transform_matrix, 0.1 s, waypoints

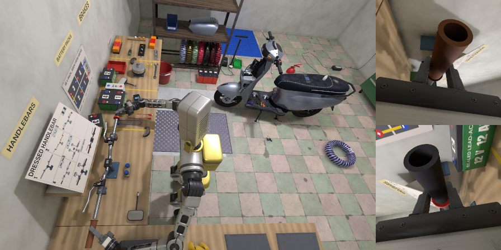R 557 -389 160, 83 56 0, 0 0 -100, 32. L 565 371 161, 79 -59 15, -18 0 98, 32. Base. Camera 201 466 1353, -12 -54 -83, -99 4 12
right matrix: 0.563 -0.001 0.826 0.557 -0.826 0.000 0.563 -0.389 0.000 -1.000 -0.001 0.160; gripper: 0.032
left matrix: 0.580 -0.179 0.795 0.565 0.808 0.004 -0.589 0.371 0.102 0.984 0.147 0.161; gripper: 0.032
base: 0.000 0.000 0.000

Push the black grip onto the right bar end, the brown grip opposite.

right matrix: 0.564 0.001 0.826 0.555 -0.826 -0.001 0.564 -0.385 0.001 -1.000 0.000 0.160; gripper: 0.022
left matrix: 0.580 -0.181 0.794 0.565 0.808 0.003 -0.590 0.367 0.104 0.984 0.148 0.161; gripper: 0.000
